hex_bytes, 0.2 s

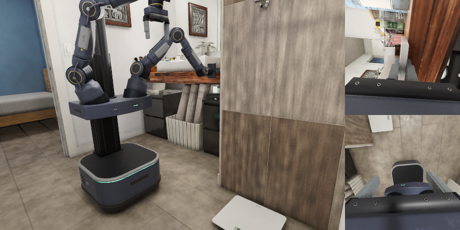R -64 -146 977, 0 100 0, -71 0 -71, 110. L 368 36 1585, 70 -1 71, 0 100 0, 14. Camera 853, -1 24 97, 100 5 0

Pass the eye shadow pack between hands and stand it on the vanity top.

81F86F8A981481C7AB0707F87827947D87EF7E9E70
